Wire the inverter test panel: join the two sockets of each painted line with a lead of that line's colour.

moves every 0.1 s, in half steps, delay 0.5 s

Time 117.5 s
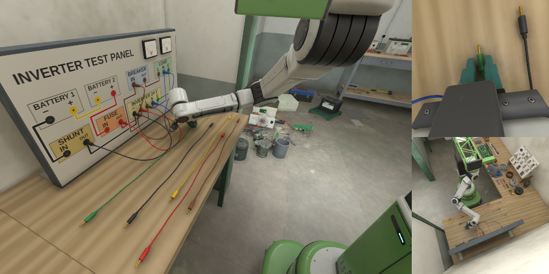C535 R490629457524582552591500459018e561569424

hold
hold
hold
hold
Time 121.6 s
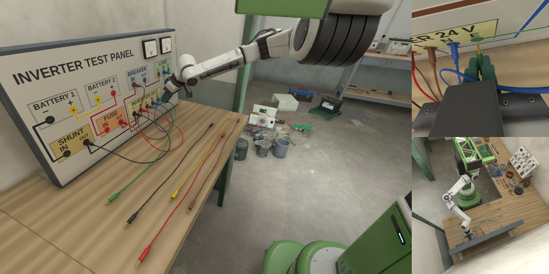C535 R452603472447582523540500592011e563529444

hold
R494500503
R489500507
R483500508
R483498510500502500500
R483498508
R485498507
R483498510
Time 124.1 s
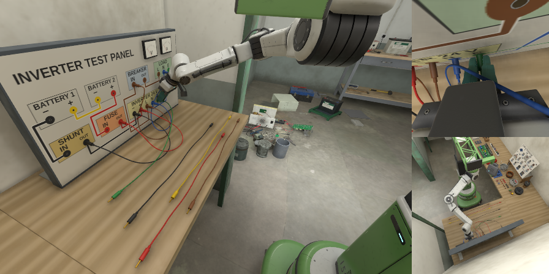C535 R446603475448582523541500591011e556529443

R516436495500498500500
R506412496500496500500e517432509
R501396488500492500500e509416509
R498390478498488500500
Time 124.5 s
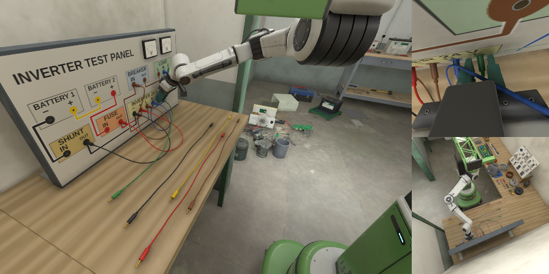C535 R446603474448582523541500591025e557527444

R497392460498482500500
R497400444500476500500e516422497
R501418422500470498500e518432494
R502436403500466500500e515444493
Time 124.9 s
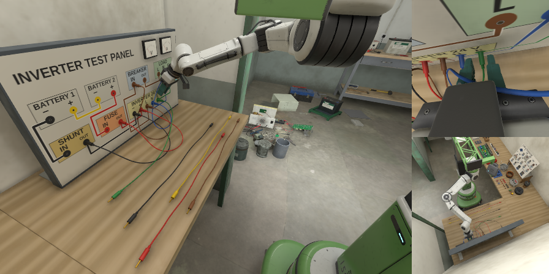C535 R449588473447582523539500592025e562515445

R505462389500464500500e511462493
R502478383500464500500e506476496
R502498381498464500500e496492498
R502510379498462500500
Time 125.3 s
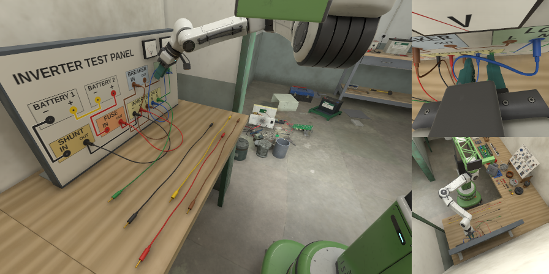C535 R448566464444582514525500597025e565499445

R502520379500462500500
R498526382500464500500e470514503
R496532384500466498500
R496536386500466500500
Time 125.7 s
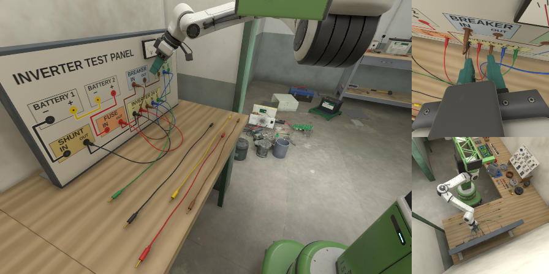C535 R449559440443582500500500600025e567493444

R494542388498466500500
R491544390498466500500e442534499
R489548393500466500500e433534496
R487550395500468500500e429538492
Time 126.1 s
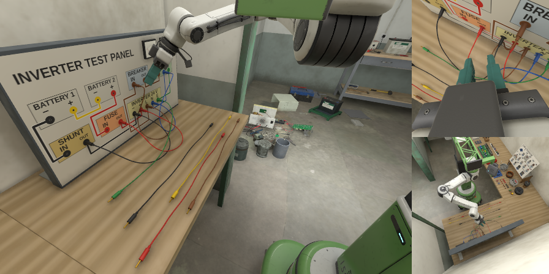C535 R449563415445582485473500596025e561496444

R483554397500468500500e423540489
R481558399500468500500
R478558402500468500500
R476566408500470500500
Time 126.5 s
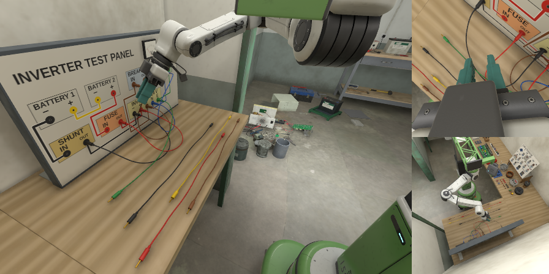C535 R447572391450582471450500587025e550504444

R473572414500472500500
R471578422500472500500e420542459
R472588436500476500500e428544456
R474592452500482500500e442552457
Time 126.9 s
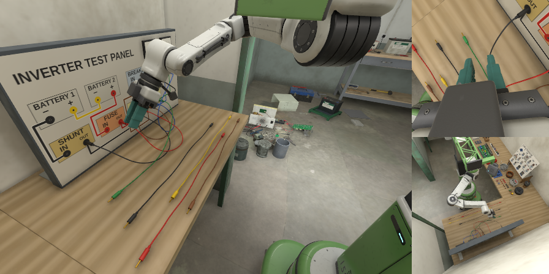C535 R444584370459582461431500572025e532514441

R482586471500490500500e463552465
R491570487500494502500
R498550496
R498534498
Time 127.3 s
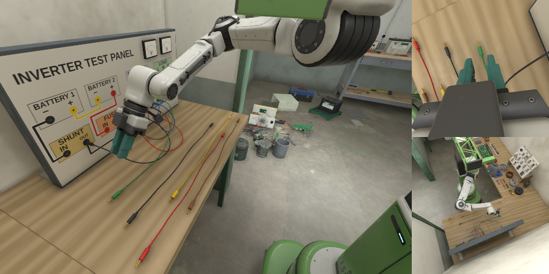C535 R437600352468582453417500556025e515524432

R500518500500500500500
R500504500
hold
hold
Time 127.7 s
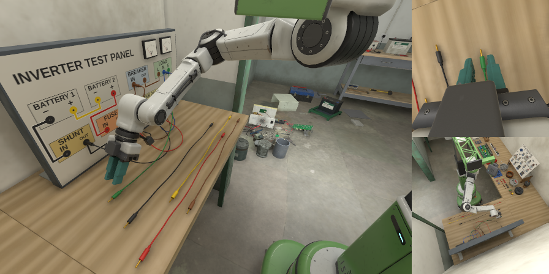C535 R434617346472582450413500550025e510533426

R500516500500500500494
R500534502
R502538502
R502528500
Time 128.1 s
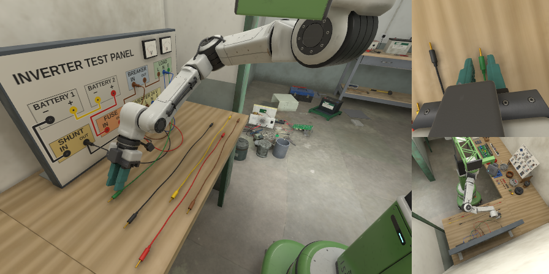C535 R434621346472582450413500549025e510535425

R500518500
R500510500
R500504500
hold
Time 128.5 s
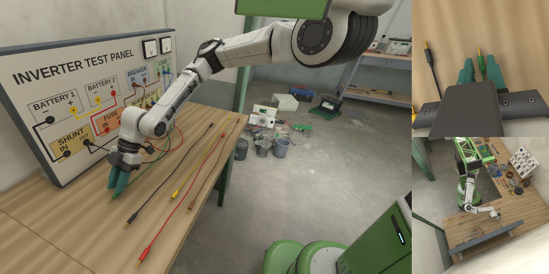C535 R434626346472582450413500549025e510538424

R500500500
R500500500500498500482
hold
R500498500500500500500
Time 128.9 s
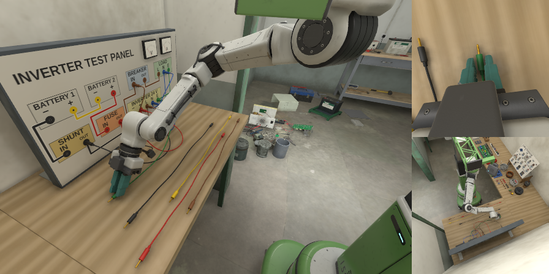C535 R434629346472582450413500549019e510540423

hold
hold
hold
hold
hold
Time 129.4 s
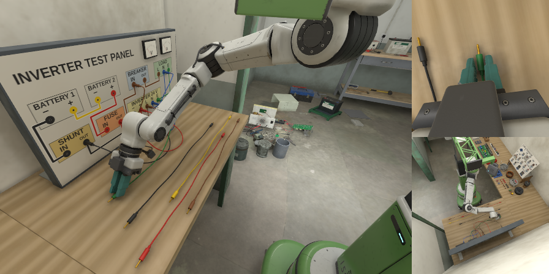C535 R434629346472582450413500549018e509540423

R500484500
R500464500e499472510
R500436502500502500500e499456516
R498416504500504500500
R497400512500512500500
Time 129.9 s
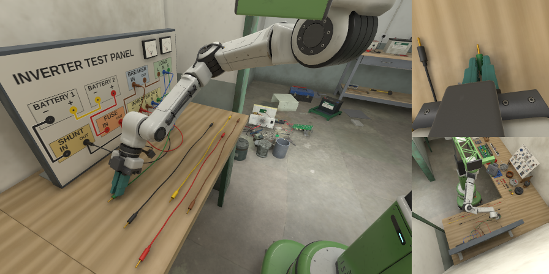C535 R434629346472582450413500549011e510540423

R498394524500520500500
R502400544500528500500e543454536
R507410562500532500500
R513422577500536500500
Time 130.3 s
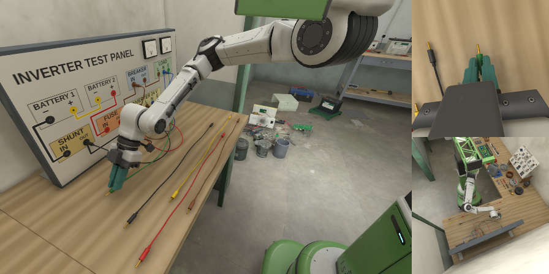C535 R434617347471582451414500551011e510532427

R518432589498538500500
R522442594498538500500e581472535
R526448598500536500500
R529452602502534500500
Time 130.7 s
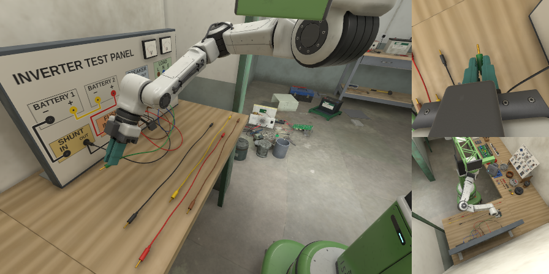C535 R434596356462582457425500566011e519523434

R531458604500532500500
R533462604500532500500e578470515
R533464604500532500500
R533464604500530500500
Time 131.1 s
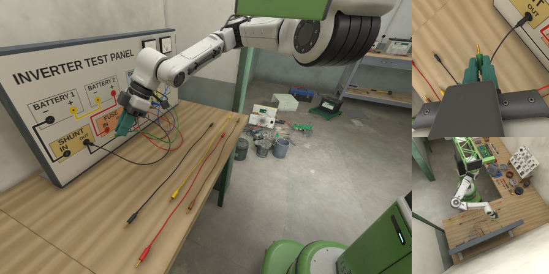C535 R439583375452582469446500584011e536517442

R533468606500528500500
R535470605500528500500e566468498
R535474605500528500500
R535474607500528500500
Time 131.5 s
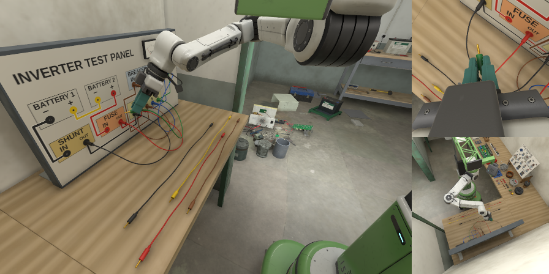C535 R446574397446582481467500594011e554511445

R535476609500526498500
R535478609502526498500e543476492
R533480610502526500500e542476492
R533482610500524500500e531480491
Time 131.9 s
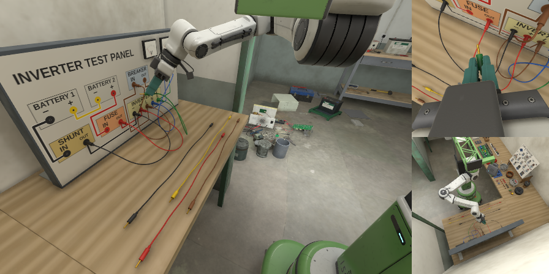C535 R453568420443582493487500599011e569506445

R533484610500524500500e528488494
R531490610500524500500e522492494
R530492612502524500500e512494497
R525500610500522500500e502504500
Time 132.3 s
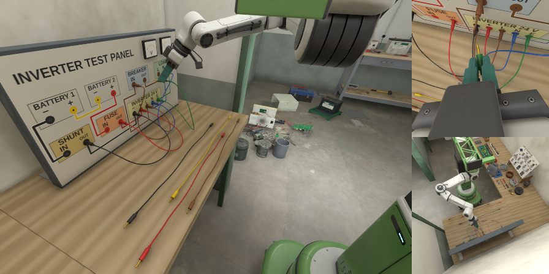C535 R460564443443582504507500600011e579501444

R520504613500520500500e492506503
R507518610502520500500e476516506
R497528605502518500500e465528509
R485536582502512500500e457532510
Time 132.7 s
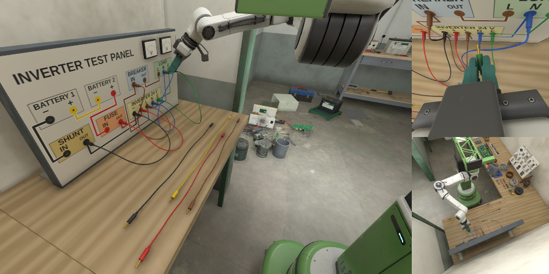C535 R467562467444582513524500597011e583499442

R477538554500508500500e455528508
R474532528
R479520516
R489510507
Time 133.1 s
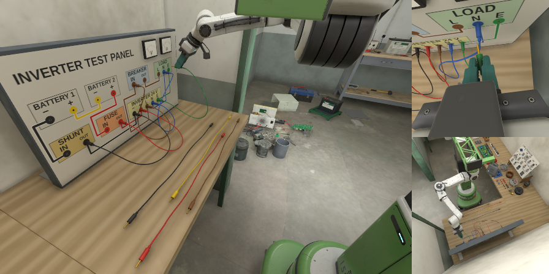C535 R469565490447582521537500593011e578503444

hold
hold
R500498498
hold
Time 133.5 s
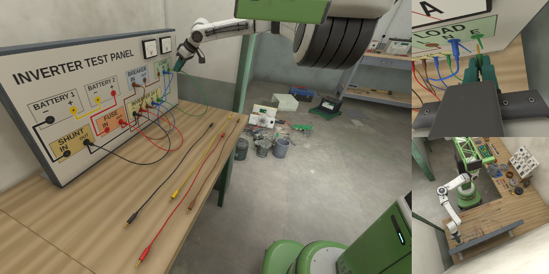C535 R465571498448582523540500592011e570508445

hold
hold
hold
hold
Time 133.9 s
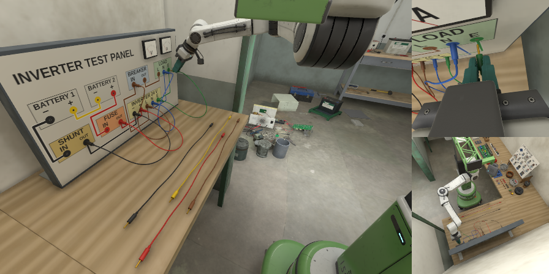C535 R464572498448582523540500592011e570508445

hold
hold
R494500503
R488500505
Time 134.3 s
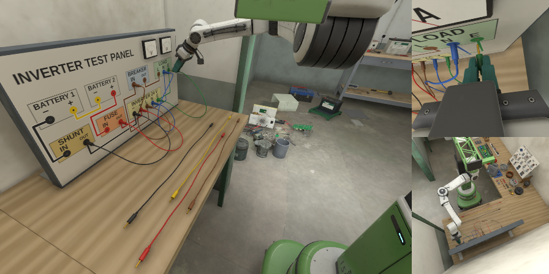C535 R464572498448582523540500592011e570508445

R485500507
R483498510502502500500
R483498508
R483498508
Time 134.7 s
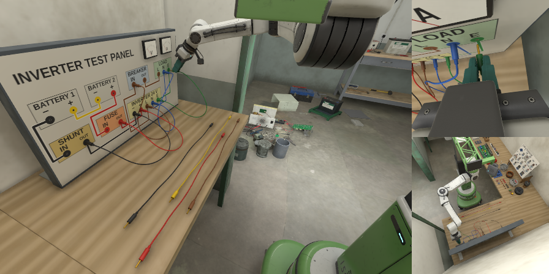C535 R464572499448582523540500592011e569508445

R481498508500500504500
R483498508
R481498508503500506500
R479498510504500506500
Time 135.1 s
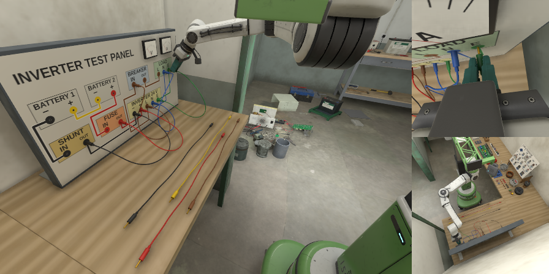C535 R460572500448582524541500591011e565509445

hold
hold
hold
R492498503502500502500
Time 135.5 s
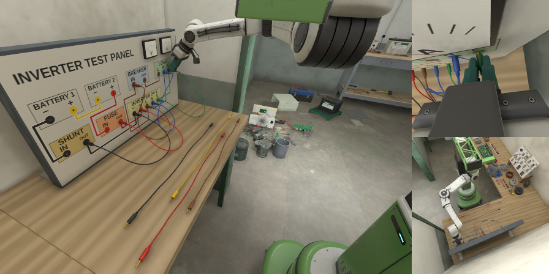C535 R459572501448582523541501591011e563510445

R496498500500500500514
R498498500
hold
hold
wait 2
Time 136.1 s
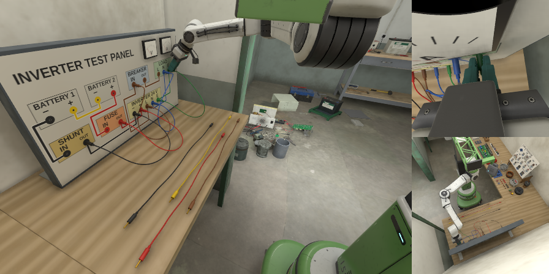C535 R458572501448582523541500591011e562510446

R504498500e504492500
R512484495e514478499
R523466490500502500500e526474500
R540460478500512500500e552466496
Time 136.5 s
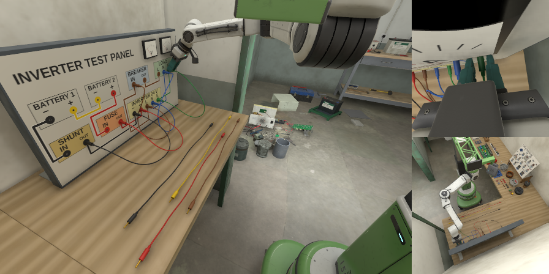C535 R457572501447582523541500591025e562510446

R556464469500524500500
R571490460500532500500
R578514455500536500500
R578532451500536500500
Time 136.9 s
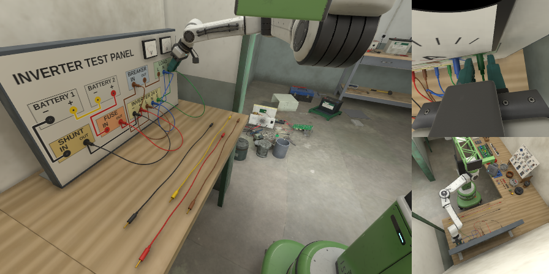C535 R459570501447582523541500591025e565507445

R574542452500536500500
R570550454500536500500e553544487
R567550456500538500500
R563552457498538500500
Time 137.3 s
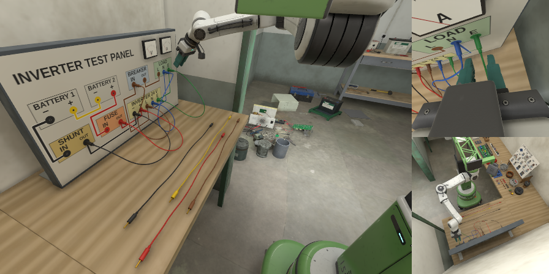C535 R472565494453582533557500582025e581503443

R559554459498536500500e529554485
R555554461500536500500e517548489
R549554462500538500500
R545554464500538500500
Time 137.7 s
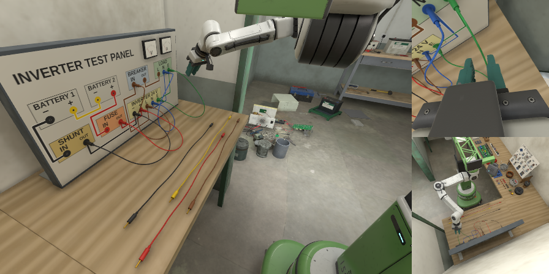C535 R487574484463581545577500564025e593512440

R541552468500536500500
R537552469500536498500
R534550471500536498500e487550491
R528550474500536500500e481548492
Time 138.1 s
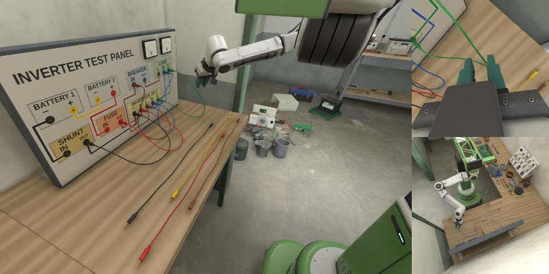C535 R500585475476582553591500541025e598524437

R524550476500538500500e479548492
R518550478500538500500
R514548481500536500500
R511550485500536500500
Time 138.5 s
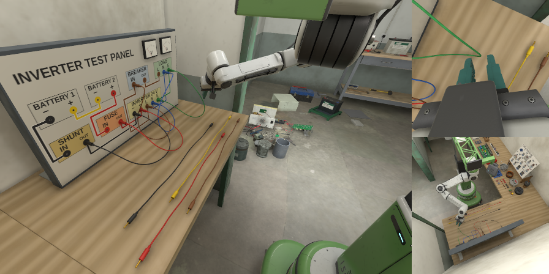C535 R508596468491582557599500515025e597536435

R507548485500536500500
R503544490500530500500
R499536494500524498500e471528494
R498528498500516498500
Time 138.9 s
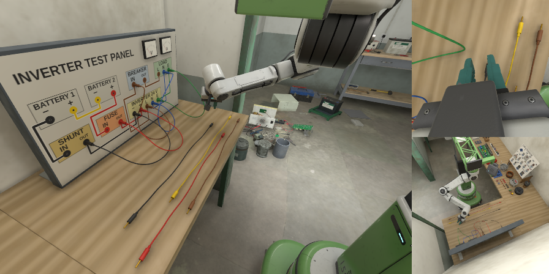C535 R513607463506582557599501488025e592547432

R498520498500510500500
R500510500500506502500
R500502500
R500500500500500500500
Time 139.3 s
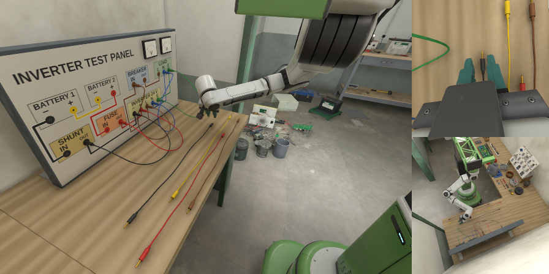C535 R514617461520582554594500465025e586556430

hold
R500502500500500500494
R500518500
R500534500498498498500
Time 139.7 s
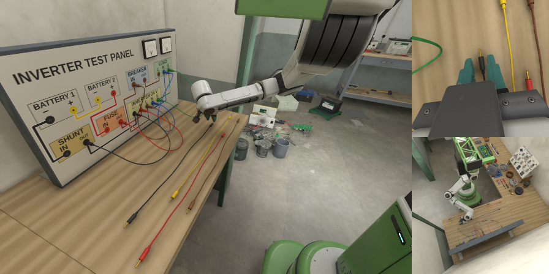C535 R514621461524582553591501458025e584558429

R500536498
R500528498
R500520500
R500512500e498498500
hold
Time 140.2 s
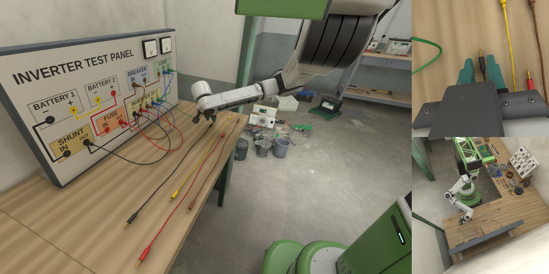C535 R514623461524582553591500458025e583560428

hold
R500500500
R500500500500500500482
hold
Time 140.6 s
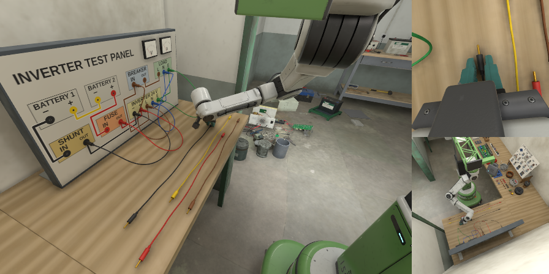C535 R514629461524582552591499459019e582561427

hold
hold
R500500500
hold
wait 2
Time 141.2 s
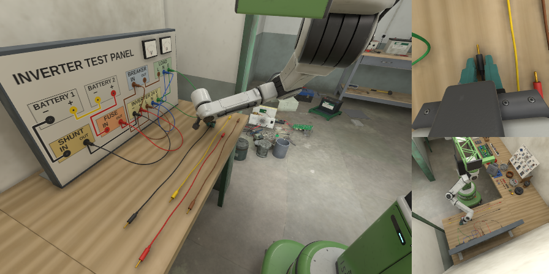C535 R514629460524582552591499459013e582561428

R500484500
R498466498500498502500
R491442485500486502500
R479424470500474500500e512464521
R464418453500466498500e500458526
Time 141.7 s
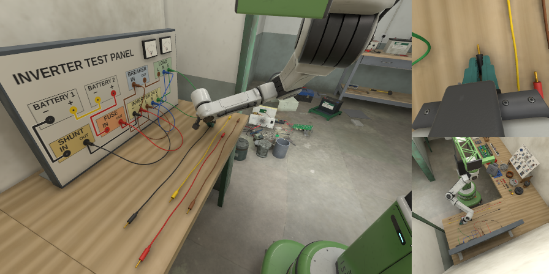C535 R514629460524582552591499459011e582561428

R453422442500462498500e488464523
R444428435500462500500e476470522
R438434431500460500500e464474523
R432440428500460500500e450478520
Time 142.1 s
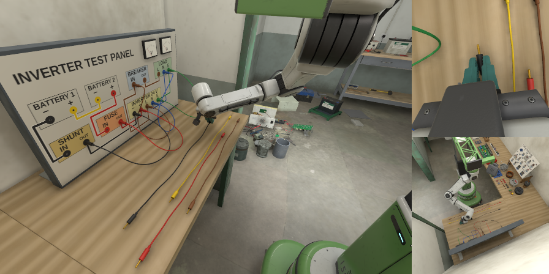C535 R511618457518582554595500468011e585557430

R427446426500462500500e439480519
R423452422500462500500e429484516
R421456420500462500500e423490511
R419462421500464502500e418490507
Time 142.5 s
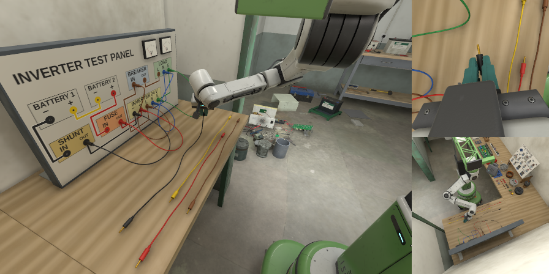C535 R500603444502582557600500496011e580550435

R419468421500466500500e410488502
R417472419500466500500e405490496
R417476417500466500500e401472496
R416480415498468500500e397456495
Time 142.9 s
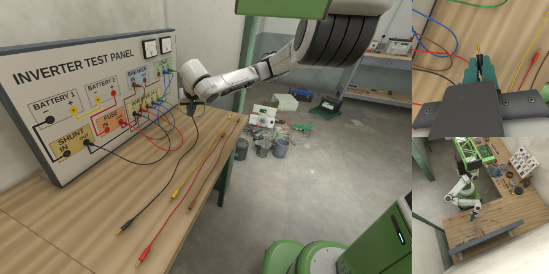C535 R484592427486582556597500524011e565546438

R416484415500470502500e398464485
R416490415500472502500e405484474
R416494415498472500500e411494465
R416498415498474500500e412492459
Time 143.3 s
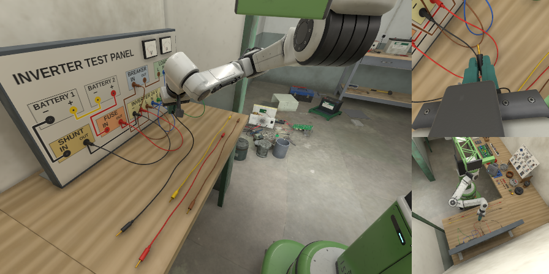C535 R466586410473582551588499548011e545543438

R418504415500476500500e416494455
R419508417500476502500e422498451
R417514417500476502500e427502448
R417522421500476502500e433504444
